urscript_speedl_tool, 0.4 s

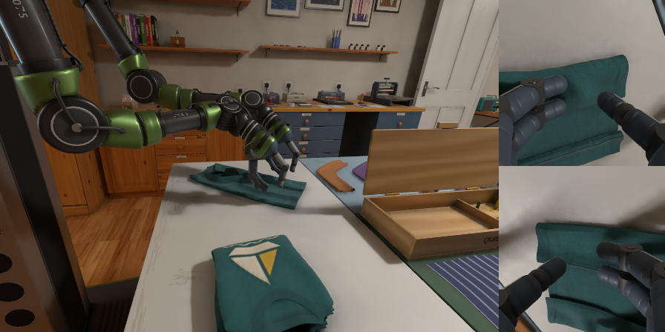R 72 304 626, 31 94 -11, -89 33 31, 26, tips 0 -22 145, 12 21 147, -12 21 146. L 128 305 749, 27 95 -18, 79 -32 -53, 26, tips 0 22 145, 12 -21 146, -12 -21 146. Base. Camera 362, 1 37 93, 100 -3 0

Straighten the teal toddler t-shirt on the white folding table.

speedl(in_tool([-0.001, -0.047, -0.002, -0.22, -0.01, -0.03]), a=5) # right
rq_move(176) # right
set_thumb([0.000, -0.008, 0.000]) # right
set_index([0.000, 0.010, 0.000]) # right
set_middle([0.000, 0.010, 0.000]) # right
speedl(in_tool([-0.001, 0.048, 0.000, 0.21, -0.02, 0.06]), a=5) # left
rq_move(175) # left
set_thumb([0.000, 0.010, 0.000]) # left
set_index([0.000, -0.010, 0.000]) # left
set_middle([0.000, -0.010, 0.000]) # left
set_base([0.000, 0.000, 0.000])
